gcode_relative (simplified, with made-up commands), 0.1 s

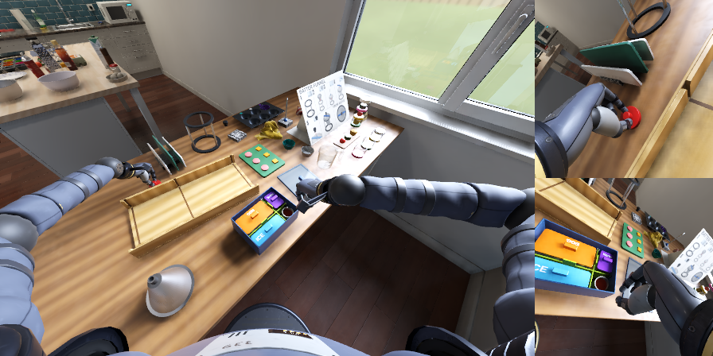R 461 -121 126, 0 0 -100, 91 43 0, 1, tips 15 35 124, 16 59 125, 7 44 74, -10 40 66, -21 39 59. L 646 514 25, 0 -1 -100, -100 -10 0, 3, tips 15 -34 124, 16 -60 125, 6 -44 69, -10 -40 61, -21 -40 55. Base. Head 0 49. Camera 128 0 639, 66 0 -75, 0 -100 0

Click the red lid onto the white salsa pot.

T1 G91 G1 X1.1 Y-1.0 Z0.9 A0.0 B0.0 C-0.5 S1.5
T2 G91 G1 X0.0 Y0.2 Z1.8 A0.0 B0.0 C0.0 S0.0
T2 M100 (middle) 0.0 -0.1 -1.2
T2 M100 (ring) 0.0 0.0 -1.2
T2 M100 (little) -0.5 0.2 -1.4
